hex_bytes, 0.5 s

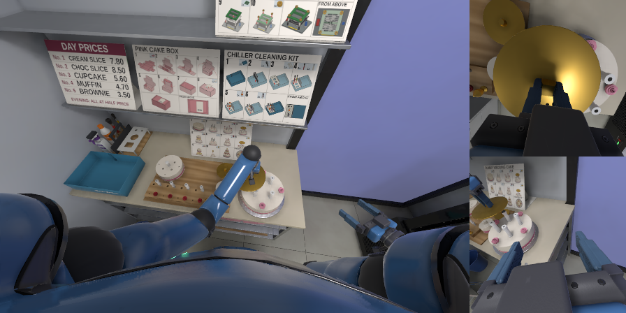R 483 649 197, -36 41 84, 92 0 40, 94. L 73 735 407, 2 99 14, 99 0 -14, 23. Base. Camera 940, 0 82 58, 100 0 0

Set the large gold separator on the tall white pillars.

8008008008008008000006FDC4A84D800800800FF6800800800
